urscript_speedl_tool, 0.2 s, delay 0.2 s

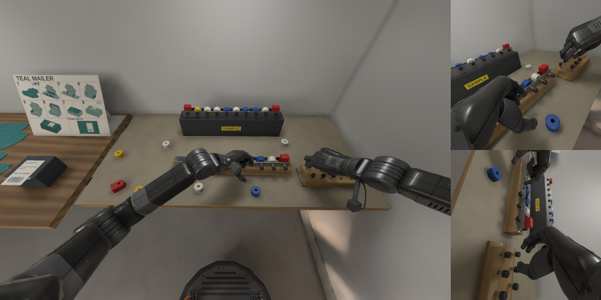R 345 489 366, 26 82 51, -85 -6 53, 27, tips 15 26 124, 24 68 125, 6 68 125, -10 40 66, -22 39 60. L 85 505 356, 51 86 -6, -45 20 -87, 35, tips 15 -12 125, 15 -81 125, 7 -43 74, -10 -40 66, -21 -39 60. Base. Head 0 45. Camera 586, 0 73 68, 100 0 0

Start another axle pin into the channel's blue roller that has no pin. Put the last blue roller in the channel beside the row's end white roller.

speedl(in_tool([-0.157, -0.107, 0.055, 0.30, 0.89, 0.68]), a=5) # right
rq_move(183) # right
set_thumb([0.000, 0.000, 0.000]) # right
set_index([0.000, 0.000, 0.000]) # right
set_middle([0.000, 0.000, 0.000]) # right
set_ring([0.000, 0.000, 0.000]) # right
set_little([0.000, 0.000, 0.000]) # right
speedl(in_tool([0.015, 0.080, 0.089, 0.01, 0.53, -0.57]), a=5) # left
rq_move(160) # left
set_thumb([0.000, 0.000, 0.000]) # left
set_index([0.000, 0.000, 0.000]) # left
set_middle([0.000, 0.000, 0.000]) # left
set_ring([0.000, 0.000, 0.000]) # left
set_little([0.000, 0.000, 0.000]) # left
set_base([0.000, 0.000, 0.00])
set_head([0.00, 0.00])
